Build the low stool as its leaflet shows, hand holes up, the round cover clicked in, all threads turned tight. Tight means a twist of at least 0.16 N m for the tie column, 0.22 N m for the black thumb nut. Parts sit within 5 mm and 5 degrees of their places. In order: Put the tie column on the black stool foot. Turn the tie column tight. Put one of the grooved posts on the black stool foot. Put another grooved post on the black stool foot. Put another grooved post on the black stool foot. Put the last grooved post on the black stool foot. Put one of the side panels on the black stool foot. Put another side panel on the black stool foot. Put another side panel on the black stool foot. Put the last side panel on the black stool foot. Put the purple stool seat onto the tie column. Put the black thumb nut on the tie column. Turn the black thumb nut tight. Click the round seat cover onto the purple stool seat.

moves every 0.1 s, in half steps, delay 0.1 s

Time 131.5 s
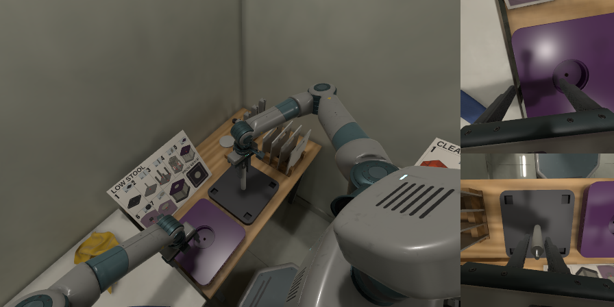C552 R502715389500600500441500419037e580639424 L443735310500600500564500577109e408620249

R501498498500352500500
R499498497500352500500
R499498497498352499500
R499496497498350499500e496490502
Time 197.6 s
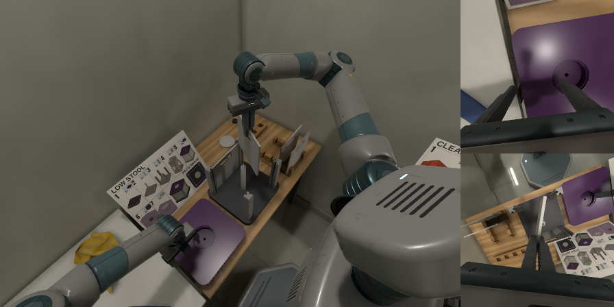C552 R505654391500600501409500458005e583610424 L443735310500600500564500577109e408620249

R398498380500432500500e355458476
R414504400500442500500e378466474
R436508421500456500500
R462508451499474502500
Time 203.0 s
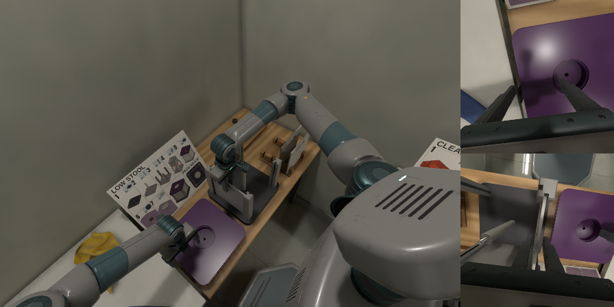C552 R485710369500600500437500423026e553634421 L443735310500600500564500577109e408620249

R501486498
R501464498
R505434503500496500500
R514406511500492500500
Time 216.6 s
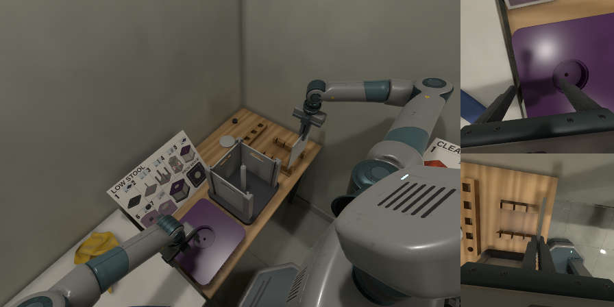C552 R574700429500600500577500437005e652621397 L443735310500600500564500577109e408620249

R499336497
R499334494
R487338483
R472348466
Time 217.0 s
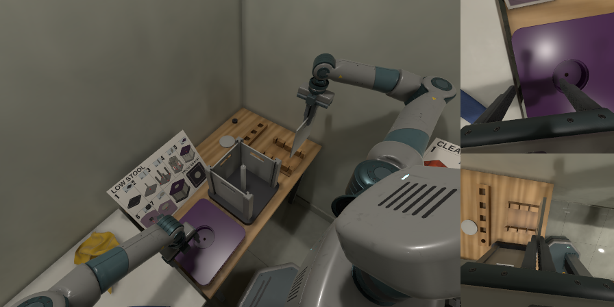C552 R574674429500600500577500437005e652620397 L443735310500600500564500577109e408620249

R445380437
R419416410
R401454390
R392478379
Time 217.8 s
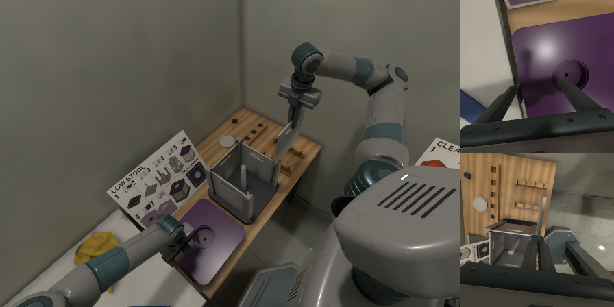C552 R545654398500600501577500437005e621618417 L443735310500600500564500577109e408620249

R389498372
R393500377e328480539
R410506395
R433510418
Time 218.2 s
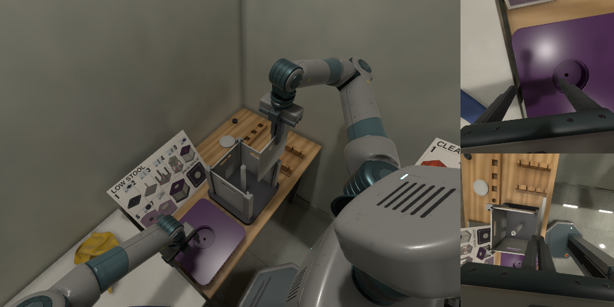C552 R527654379501600501577500437005e593615424 L443735310500600500564500577109e408620249

R460510447
hold
hold
hold
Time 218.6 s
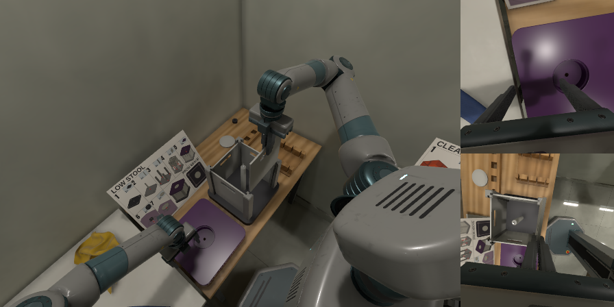C552 R523655373500600500577500437005e585614424 L443735310500600500564500577109e408620249

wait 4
R499498497
hold
hold
R500496496
R500496496
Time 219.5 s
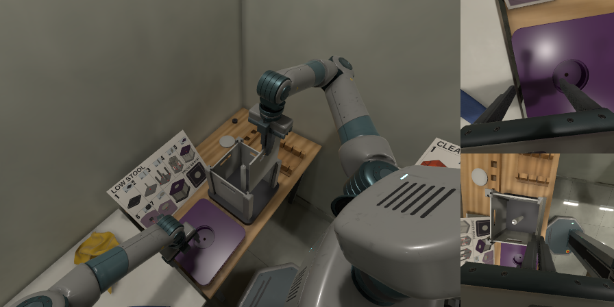C552 R522656373500600500577500437005e584614424 L443735310500600500564500577109e408620249

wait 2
R500500496
R502504497
R502508497
R502512497
R500512496
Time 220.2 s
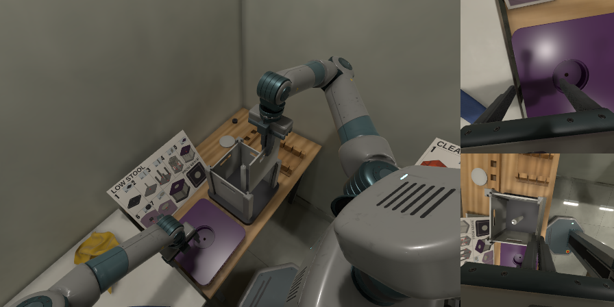C552 R522657373500600500577500437005e585615424 L443735310500600500564500577109e408620249

R500512496
R501510498
hold
hold
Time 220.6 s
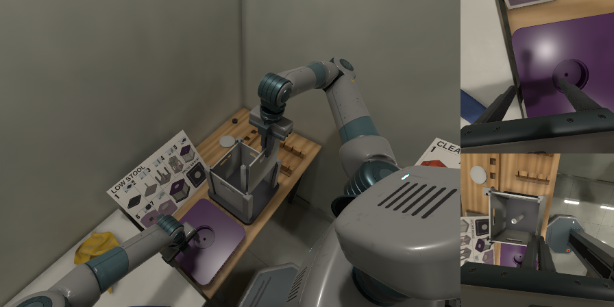C552 R522658373499600498577500437005e586616424 L443735310500600500564500577109e408620249

hold
hold
R502506497
R502502497
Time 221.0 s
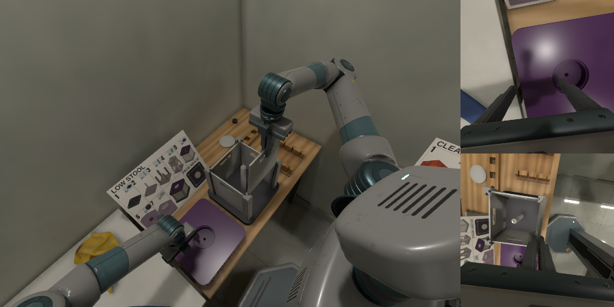C552 R522658373499600498577500437005e586616424 L443735310500600500564500577109e408620249

R502494497
R502486497
R502478497
R500476496
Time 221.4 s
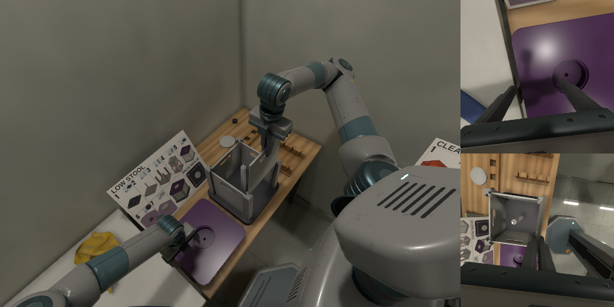C552 R522657373500600500577500437005e584615424 L443735310500600500564500577109e408620249

hold
hold
hold
R501496498
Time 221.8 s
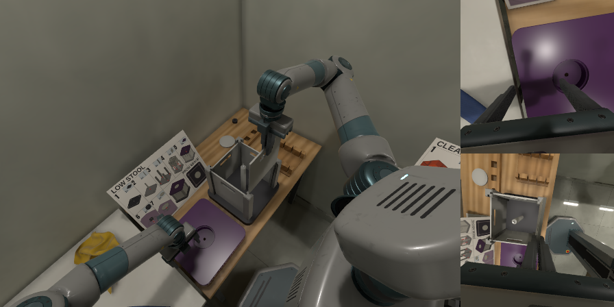C552 R522655373500600500577500437005e584614424 L443735310500600500564500577109e408620249

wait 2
R502502497
R504508498
R503514499
R501514498
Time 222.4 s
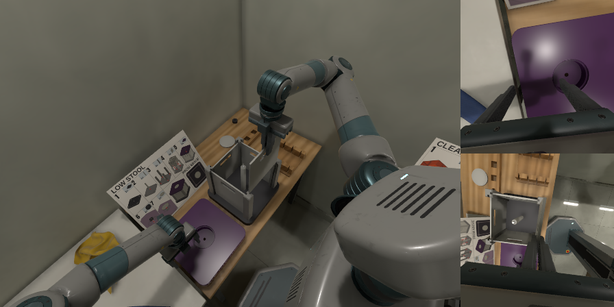C552 R522656373500600500577500437005e584615424 L443735310500600500564500577109e408620249

R499514497
R500512496
R500510496
hold
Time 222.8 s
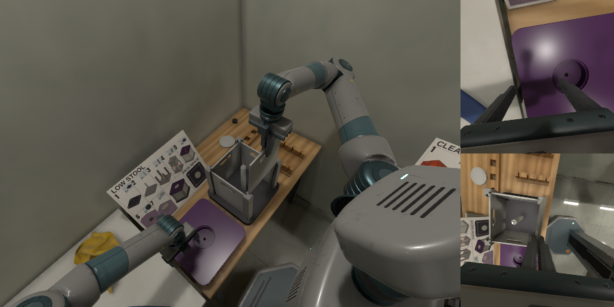C552 R522658373499600499577500437005e586616424 L443735310500600500564500577109e408620249

R503506499
hold
hold
hold
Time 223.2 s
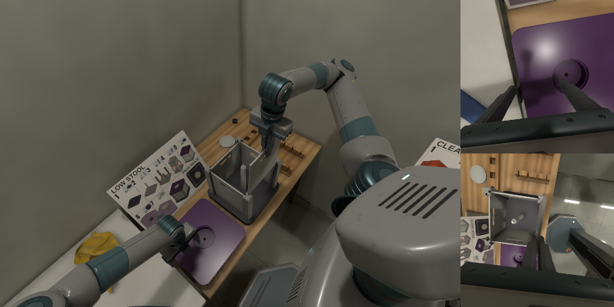C552 R522658373498600498577500437005e587617424 L443735310500600500564500577109e408620249

R504496498
R504488498
R502480497
R500474496
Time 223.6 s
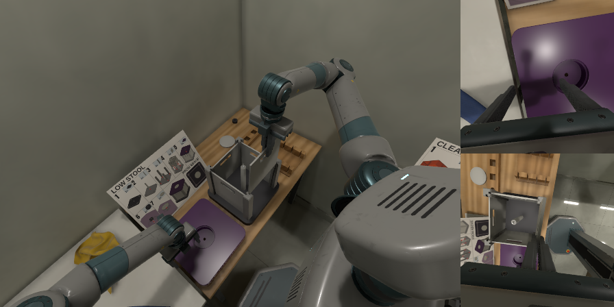C552 R523658373500600500577500436005e586616424 L443735310500600500564500577109e408620249

R500478496
hold
hold
hold
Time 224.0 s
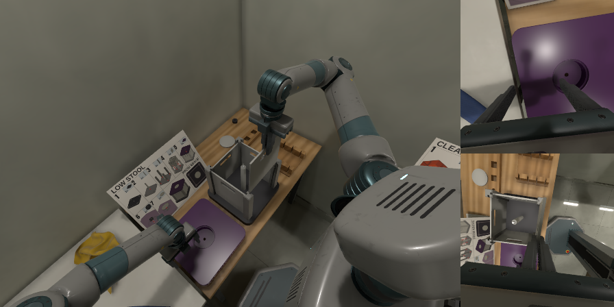C552 R523655373500600500577500437005e584615424 L443735310500600500564500577109e408620249

hold
R501504498
R502508497
R502514497e509502501
R502514497e504506500
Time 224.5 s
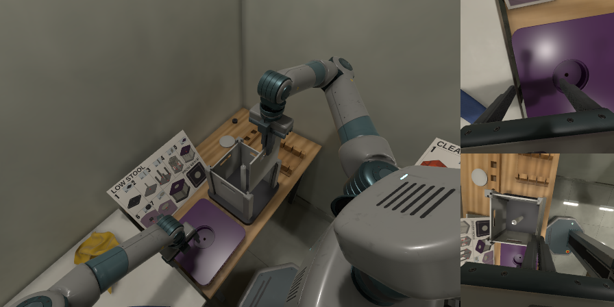C552 R523656373500600500577500437005e585615424 L443735310500600500564500577109e408620249

R500514496e506504501
R500512496e503508502
R500508496e499508502
hold
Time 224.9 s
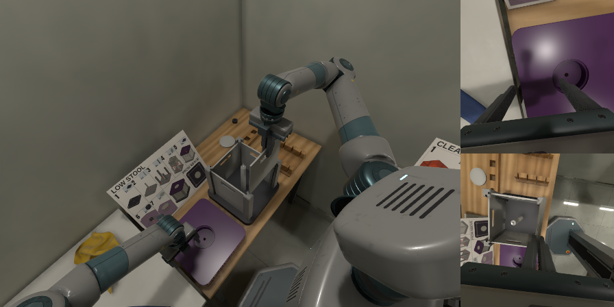C552 R523659373500600500577500437005e586616424 L443735310500600500564500577109e408620249

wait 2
R501498498
hold
R501508498
R500526496
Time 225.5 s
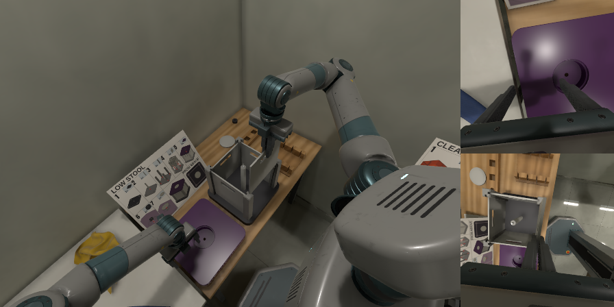C552 R523659373500600500577500437005e586616424 L443735310500600500564500577109e408620249

R500554496
R500582496
R501604498
R502616497
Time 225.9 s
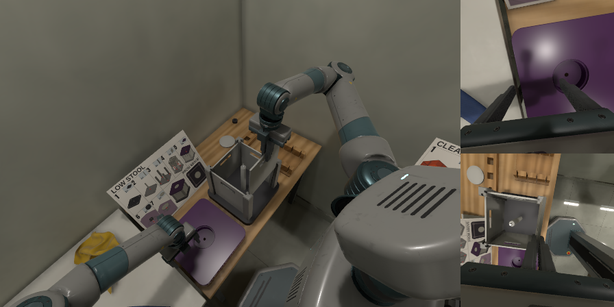C552 R523669373500600500577500437005e587623424 L443735310500600500564500577109e408620249

R502620497e520558498
R502622497
R502620497
R502618497
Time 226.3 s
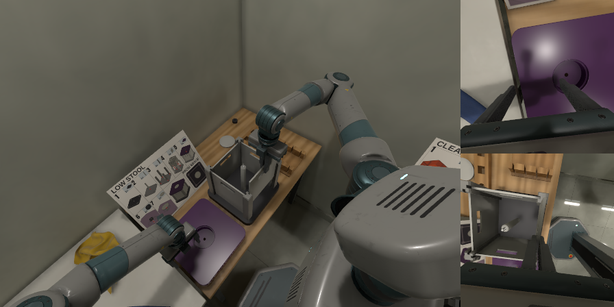C552 R523687373500600500577500437005e590630424 L443735310500600500564500577109e408620249

R502608497
R502590497
R502562497
R502534497
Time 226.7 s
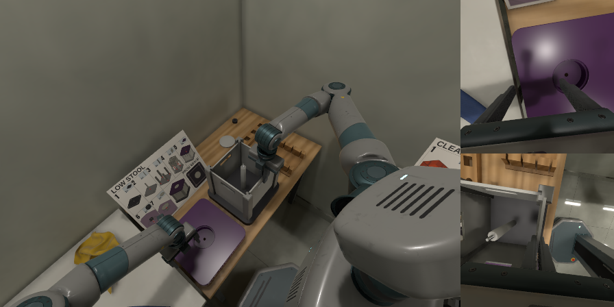C552 R523707373500600500577500437005e592641423 L443735310500600500564500577109e408620249

hold
hold
hold
hold
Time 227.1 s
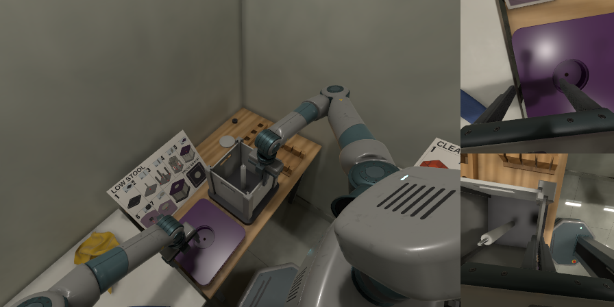C552 R523709373501600501577500437005e591642422 L443735310500600500564500577109e408620249

hold
hold
R501502498499500502521
hold
hold
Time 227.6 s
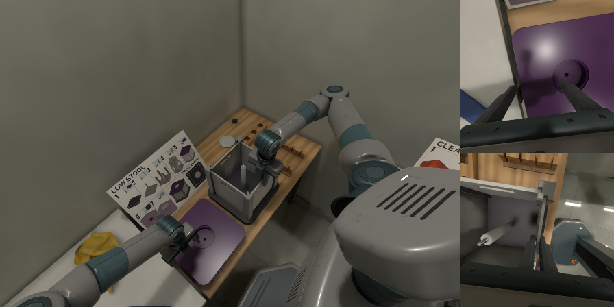C552 R523710373500600500577500437026e592642422 L443735310500600500564500577109e408620249

hold
R499492497 L499500497
R499476497 L499512497
R499452497 L499528497
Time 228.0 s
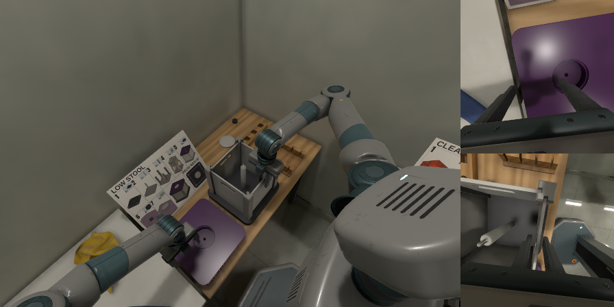C552 R523709373500600500577500437026e592641422 L443736310500600500564500577109e408621249

R499418497e489456507 L501548498
R500392500500500500503 L501562498
R506380518 L500562500e505558508
R511388542500500500504 L501552498e501560494
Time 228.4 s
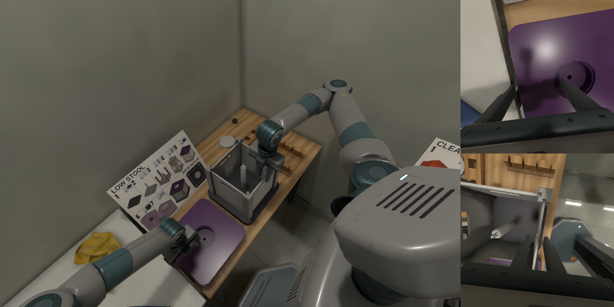C552 R523694374499600500577500437029e592633424 L443744310500600499564500577109e408628251

R522420579 L501532498e501548491
R530456611498500499505 L501516498502500501460
R536482633 L500504500502500501460
R537494641501500498505 L501500498500500500460
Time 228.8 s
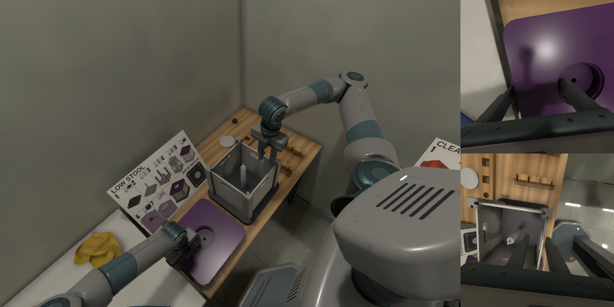C552 R527684390500600499577500437038e605628422 L443749310500600500564500577109e408633249

R538498644
R536500643503500499505 L499500497500500500460
R535500644 L501500498500500500490
R537500645503500499505 L501500498500500500490
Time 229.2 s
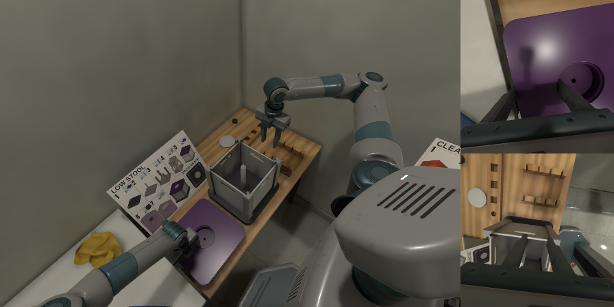C552 R531684410500600499577499437048e615627419 L443749311500600500564500577094e408633249

R537498645 L501500498500500500490
R535498644503500499504 L499496497
R536498640 L499478497
R534500632e492496505 L499452497
